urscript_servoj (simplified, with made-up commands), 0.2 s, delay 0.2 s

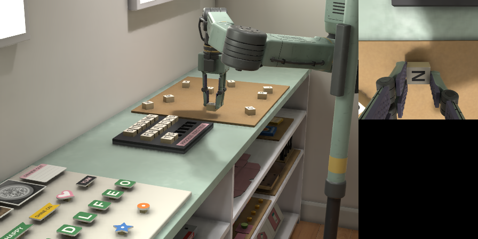R joints -96 98 82 126 79 91 24, 554 203 56, 1 0 -100, 82 57 1, 29. Torso joints 553. Base. Camera -855 1239 547, 80 -52 -30, -54 -84 0
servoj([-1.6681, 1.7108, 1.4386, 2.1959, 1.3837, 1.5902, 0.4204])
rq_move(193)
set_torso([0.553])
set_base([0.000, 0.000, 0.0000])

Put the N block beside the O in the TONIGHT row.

servoj([-1.8014, 1.7153, 1.3834, 2.1524, 1.3486, 1.6416, 0.5863])
rq_move(255)
set_base([0.000, 0.000, 0.0001])
